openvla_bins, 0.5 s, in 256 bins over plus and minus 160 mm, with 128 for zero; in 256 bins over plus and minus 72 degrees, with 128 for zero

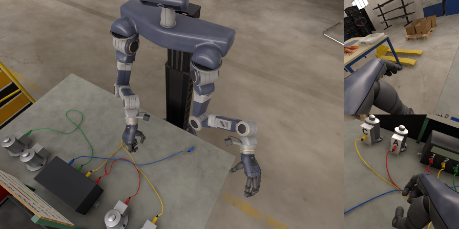R -163 161 1007, 36 62 70, -54 75 -38, 14, tips 17 27 106, 17 67 107, 7 43 74, -10 40 66, -22 39 59. L 289 291 853, -24 80 55, -36 -60 71, 96, tips 15 12 123, 21 -106 124, 4 -106 125, -13 -107 122, -28 -104 102. Base. Camera 1838, 1 -57 -82

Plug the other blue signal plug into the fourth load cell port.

219 129 128 123 97 80 36 128 128 128 128 128 128 128 128 128 128 128 128 128 128 128 128 128 128 128 128 128 255 128 128 128 128 128 128 128 128 128 128 128 128 128 128 128 128 128 128
